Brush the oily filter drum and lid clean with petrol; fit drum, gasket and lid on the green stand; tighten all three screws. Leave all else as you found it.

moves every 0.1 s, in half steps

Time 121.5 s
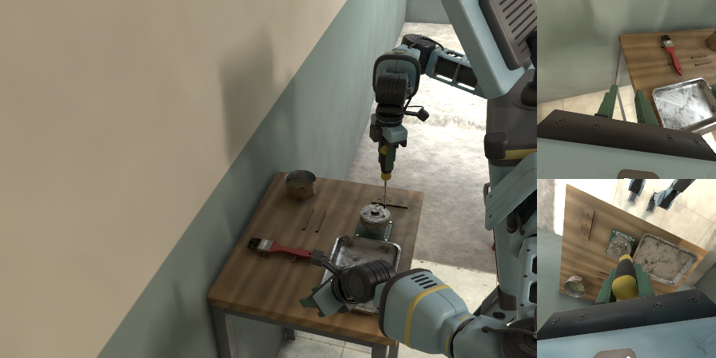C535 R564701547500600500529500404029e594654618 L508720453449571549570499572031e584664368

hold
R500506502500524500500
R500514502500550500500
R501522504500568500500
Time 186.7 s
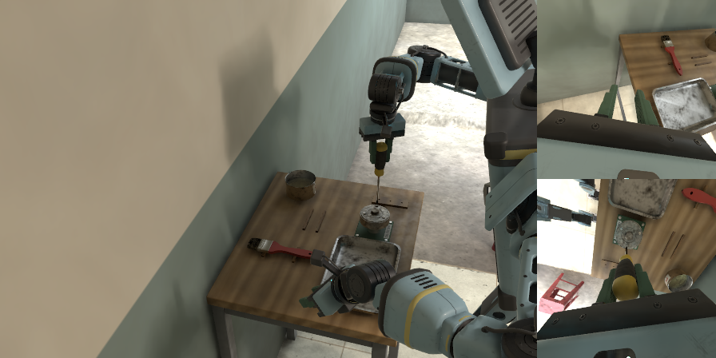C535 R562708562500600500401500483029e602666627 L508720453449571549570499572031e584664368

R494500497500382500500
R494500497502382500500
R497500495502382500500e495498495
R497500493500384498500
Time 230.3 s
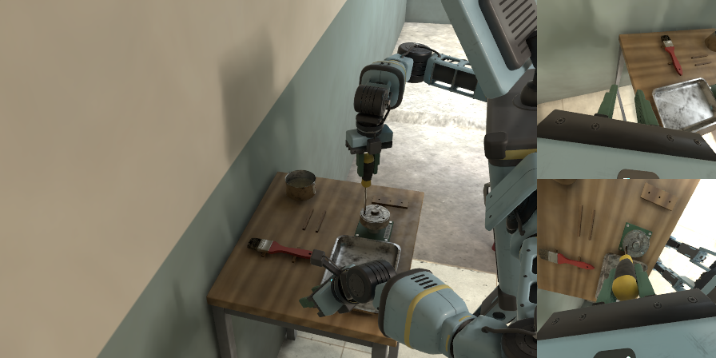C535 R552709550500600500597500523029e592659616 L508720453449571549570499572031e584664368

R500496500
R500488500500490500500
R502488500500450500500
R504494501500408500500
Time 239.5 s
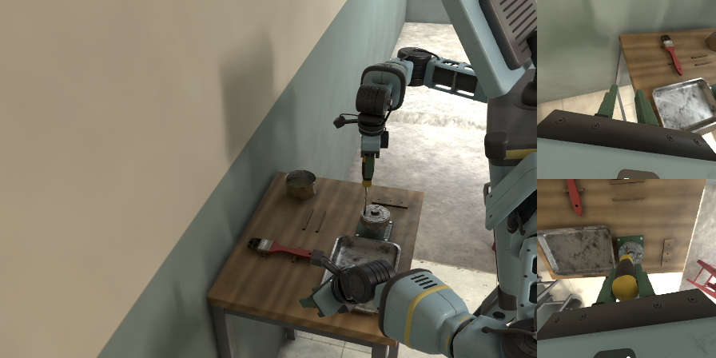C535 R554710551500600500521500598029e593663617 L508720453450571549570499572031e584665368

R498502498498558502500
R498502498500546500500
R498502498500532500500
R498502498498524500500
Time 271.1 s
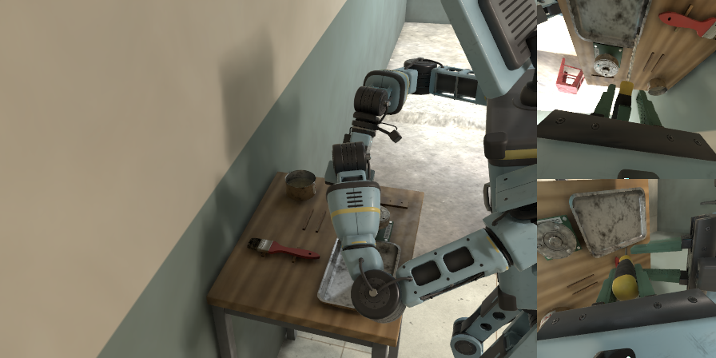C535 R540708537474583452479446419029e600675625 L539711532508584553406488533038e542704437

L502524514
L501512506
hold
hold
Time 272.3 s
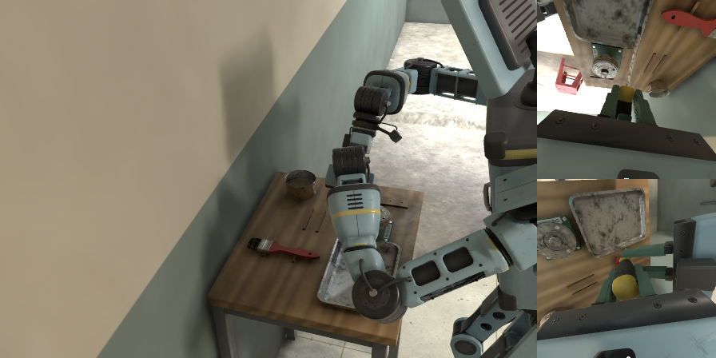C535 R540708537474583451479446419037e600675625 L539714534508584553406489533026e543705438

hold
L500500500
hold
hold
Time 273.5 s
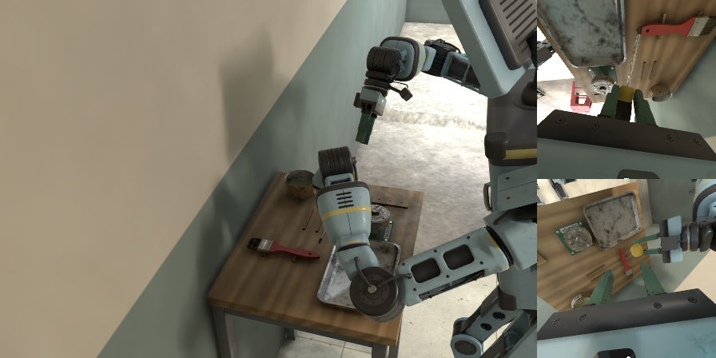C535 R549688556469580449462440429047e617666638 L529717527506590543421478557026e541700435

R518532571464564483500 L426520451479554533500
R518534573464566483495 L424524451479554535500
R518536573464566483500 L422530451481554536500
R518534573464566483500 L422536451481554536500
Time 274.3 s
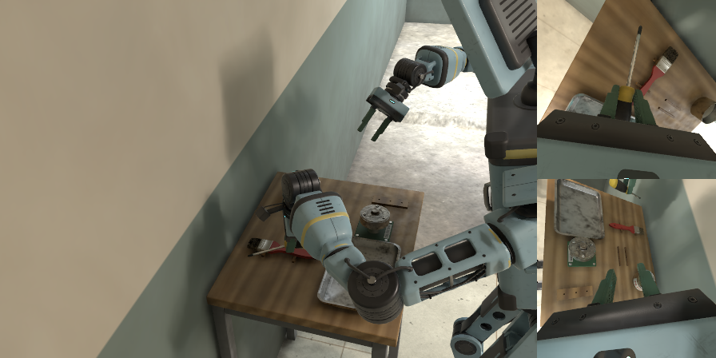C535 R557703588438566457422444528038e659672647 L496732507482597517499482598026e539692428

R519536577464566481500 L429552458481548532500
R519536577464566483495 L437552463484544528500
R521538580464566483500 L453558473489532521500
R521538580464566483500 L474560486494518513500
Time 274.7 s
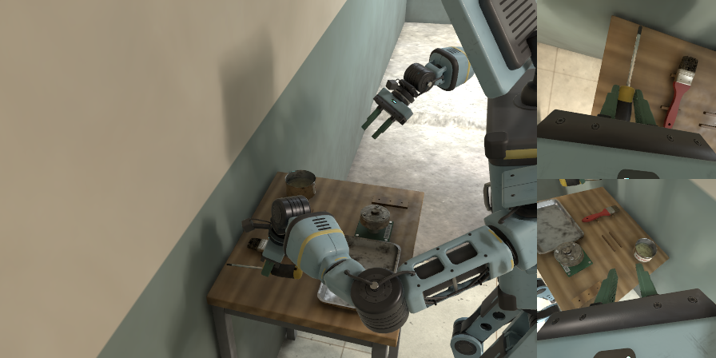C535 R561710605429565473442468575033e673669646 L483744499468594514532497595026e540693425

R523538580464566483500 L489558494497508508500
R524536576466564483497 L496554499
R519530563472554486500 L500542500
R514524546477540489500 L502534500
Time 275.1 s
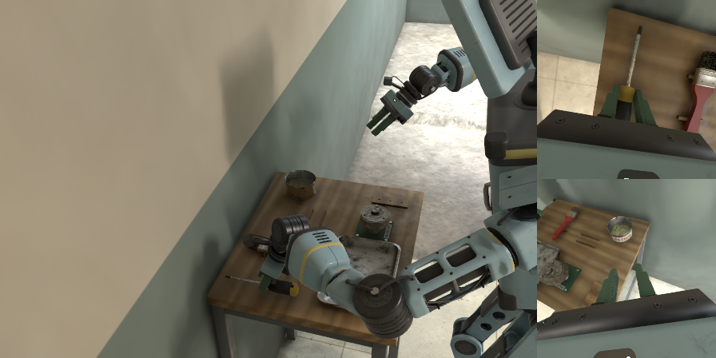C535 R566718621429569489480494598030e679666645 L481756498465593514536500593026e542698425

R509514525487522494500 L500516500
R503504508496508497500
hold
hold
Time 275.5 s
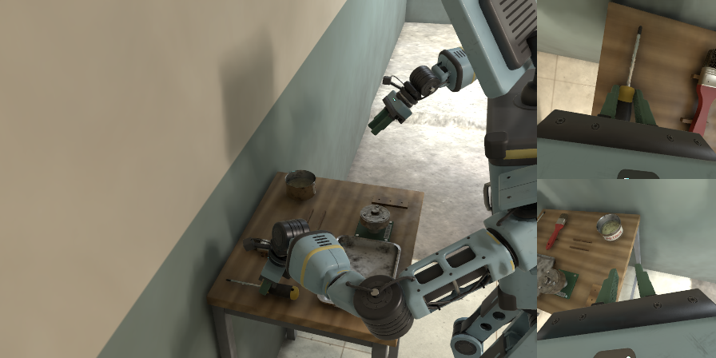C535 R567720624430571492490500599030e680666644 L481758498465593514536499593026e542699426

R500500500 L500504500
L502508500498502500500
L502510498
L500508498
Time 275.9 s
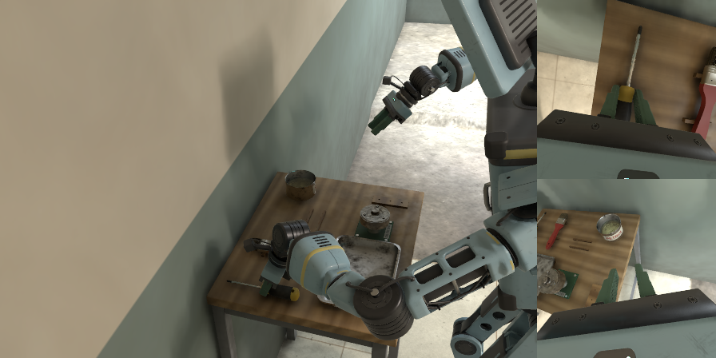C535 R567720624430571492489500599030e680666644 L481759498465593513536500593026e542699426

hold
hold
hold
L500504500
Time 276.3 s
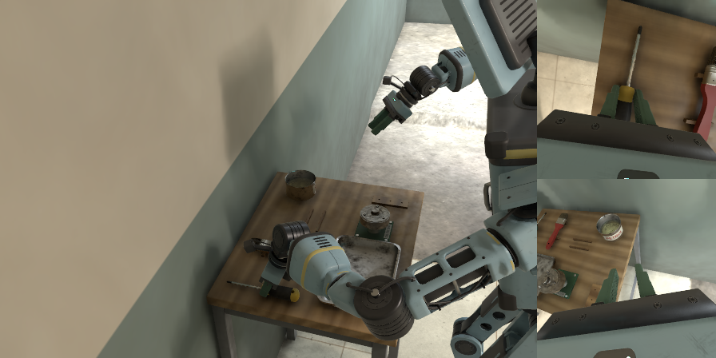C535 R567720624430571492489500599030e680666644 L481760498465593513536500593026e542700426

L500506500
hold
hold
hold
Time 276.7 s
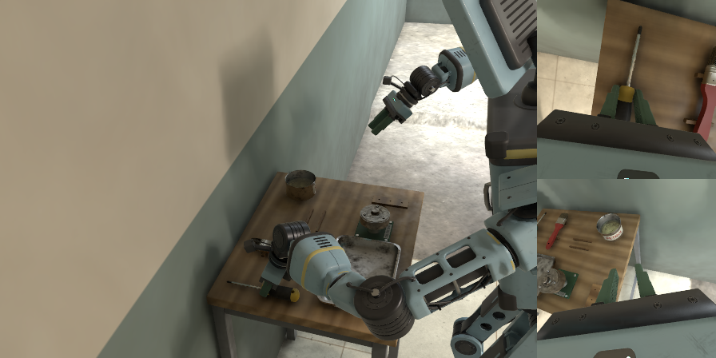C535 R567720624430571492489500599030e680666644 L481760498465593513536500593026e542700426

L500500500
hold
hold
hold
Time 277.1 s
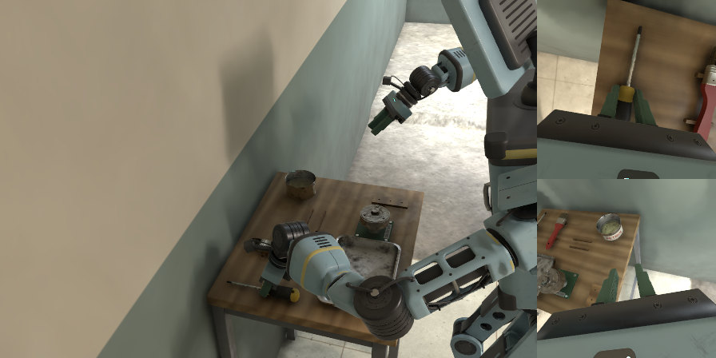C535 R567720624430571492489500599030e680666644 L481760498465593513536500593026e542700426

L498500500500500500510
hold
hold
hold
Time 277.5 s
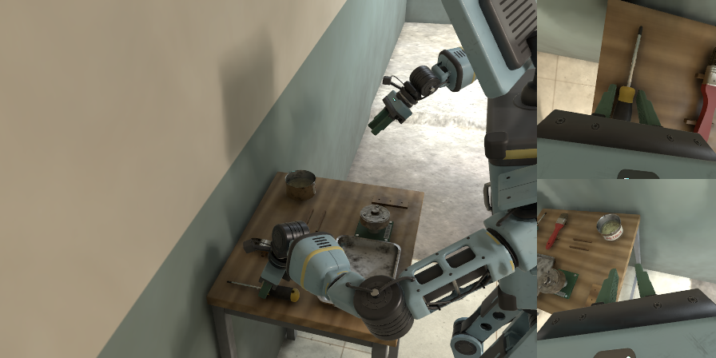C535 R567720624430571492489500599030e680666644 L481760498465593513536500593036e542700426

hold
hold
L506484499
L515464496
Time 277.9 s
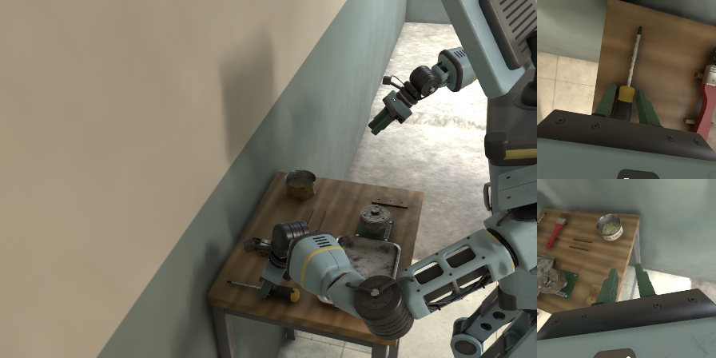C535 R567720624430571492489500599030e680666644 L482758498465593513537500593036e542699426

L520438489502500500500
L527422480502504502500
L532414460505510507500
L537418441508514511500
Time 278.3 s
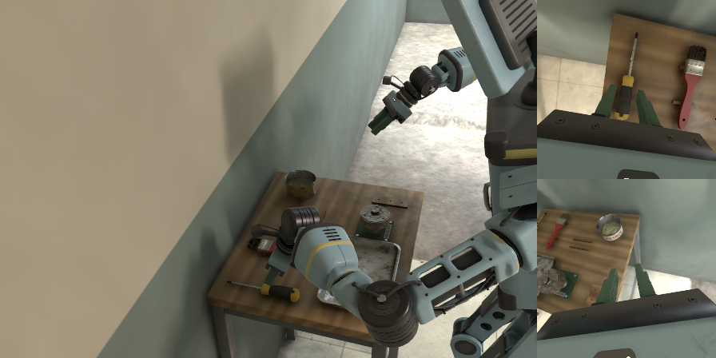C535 R567720624430571492489500599030e680666644 L487743493463591517540499592036e543693415

L539422427510518516500
L539426423510520518500
L542436417512522518500
L547448412513524520495
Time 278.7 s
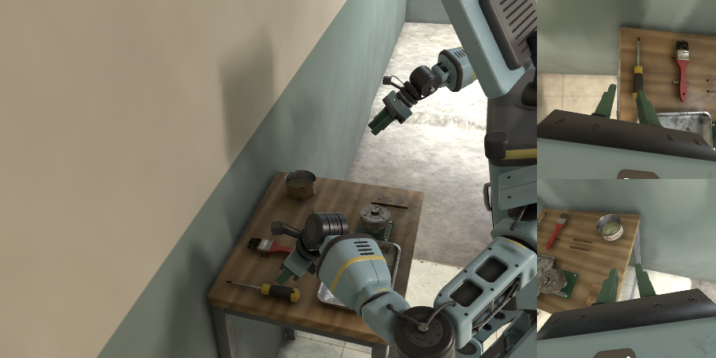C535 R567720624430571492489500599030e680666644 L494728479456586527551499586036e555685391

L550464406515524520500
L550474406515524520500
L541482421512522518500
L530490442508516513500
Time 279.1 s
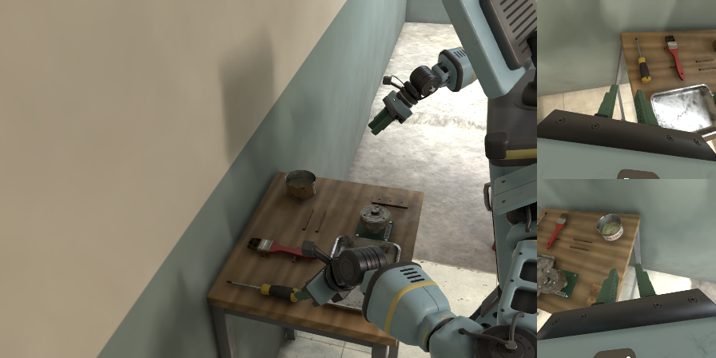C535 R567720624430571492489500599030e680666644 L506720457450574546567499574031e579670370

L514496470505508507500
L504498488
L500500498500500500500
hold
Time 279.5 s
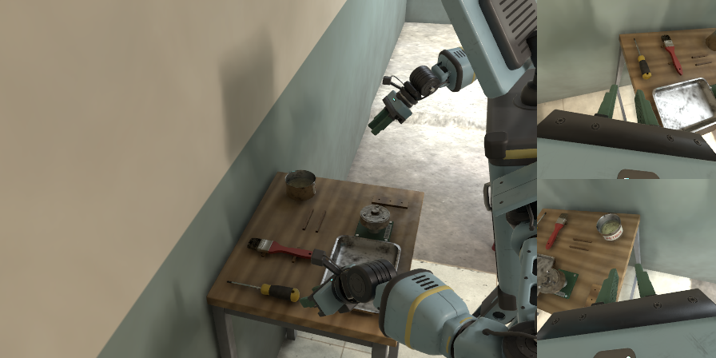C535 R567720624430571492489500599030e680666644 L508720453449571549570500572031e584666368

hold
hold
hold
hold
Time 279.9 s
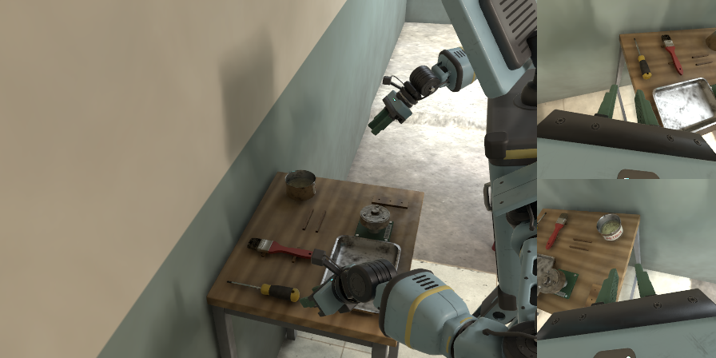C535 R567720624430571492489500599030e680666644 L508720453449571549569500572031e584666368

hold
hold
hold
hold
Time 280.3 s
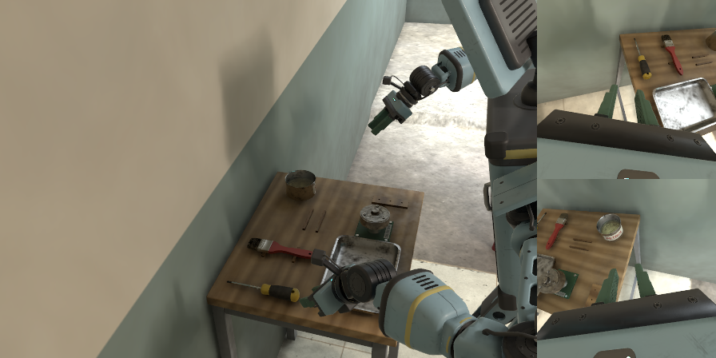C535 R567720624430571492489500599030e680666644 L508720453449571549569500572031e584666368

hold
hold
hold
hold
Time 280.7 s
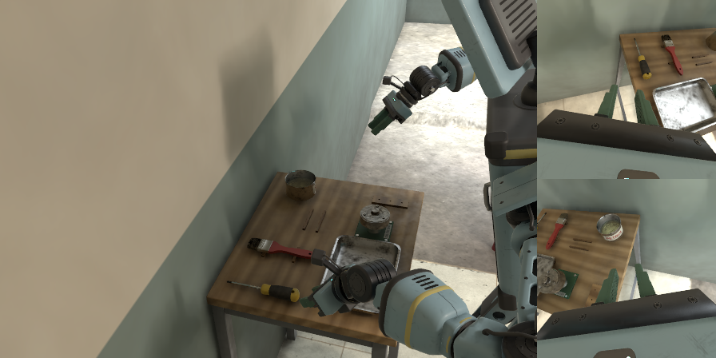C535 R567720624430571492489500599030e680666644 L508720453449571549569500572031e584666368

hold
hold
hold
hold
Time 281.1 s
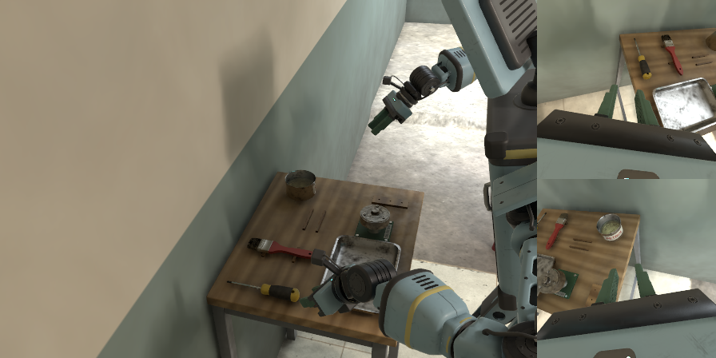C535 R567720624430571492489500599030e680666644 L508720453449571549569500572031e584666368

done
